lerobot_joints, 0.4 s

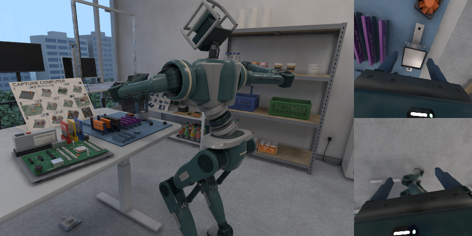R joints 94 135 -78 131 -82 102 -118, 140 -498 167, 1 1 -100, -91 -42 -1, 110. L joints 72 30 -71 93 75 -101 73, 486 128 78, 0 1 -100, 24 -97 -1, 76. Torso joints 292. Base. Camera -645 826 413, 72 -64 -28, -66 -75 3
{"right_j1.pos": 93.6, "right_j2.pos": 134.5, "right_j3.pos": -78.4, "right_j4.pos": 130.8, "right_j5.pos": -82.0, "right_j6.pos": 101.7, "right_j7.pos": -117.9, "right_grip.pos": 100, "left_j1.pos": 71.9, "left_j2.pos": 30.2, "left_j3.pos": -70.8, "left_j4.pos": 92.8, "left_j5.pos": 74.6, "left_j6.pos": -100.7, "left_j7.pos": 72.6, "left_grip.pos": 69, "t1.pos": 292.3, "forward.pos": 0.0, "left.pos": 0.0, "turn_left.pos": 0.0}

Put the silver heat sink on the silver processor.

{"right_j1.pos": 93.6, "right_j2.pos": 134.5, "right_j3.pos": -78.4, "right_j4.pos": 130.8, "right_j5.pos": -82.1, "right_j6.pos": 101.7, "right_j7.pos": -117.9, "right_grip.pos": 100, "left_j1.pos": 69.6, "left_j2.pos": 30.3, "left_j3.pos": -71.9, "left_j4.pos": 92.1, "left_j5.pos": 72.4, "left_j6.pos": -98.1, "left_j7.pos": 71.9, "left_grip.pos": 69, "t1.pos": 292.3, "forward.pos": 0.0, "left.pos": 0.0, "turn_left.pos": 0.0}
